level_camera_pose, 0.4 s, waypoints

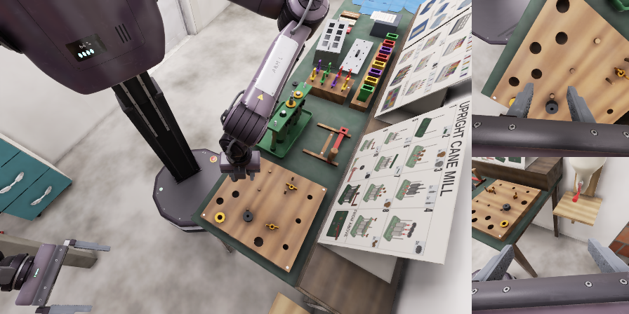R -372 554 26, 82 57 -4, -5 0 -100, 110. L -37 648 310, 0 100 1, 100 0 -3, 49. Base. Camera 766, -8 86 51, 100 9 0
R407638256582557496495500400110 L491662327500600501600500497049 B500500500

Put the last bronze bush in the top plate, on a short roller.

L469678303500600501600500497049
